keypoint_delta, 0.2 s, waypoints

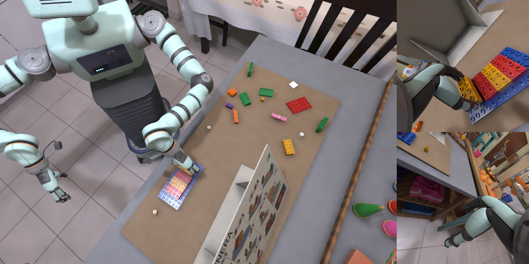R -533 729 147, 0 100 0, 37 0 -93, 76, tips 12 -5 104, 17 84 105, 3 84 105. L -91 753 216, 1 100 1, -87 0 50, 57, tips 11 -4 105, 19 -73 105, 4 -74 105. Base. Camera 819, -5 90 44, 100 6 0

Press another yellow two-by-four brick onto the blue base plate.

R500500500499500504502500496t500500500i500500500m500500500 L501501501512499493487499507t505453486i499532493m500517497 B500500500
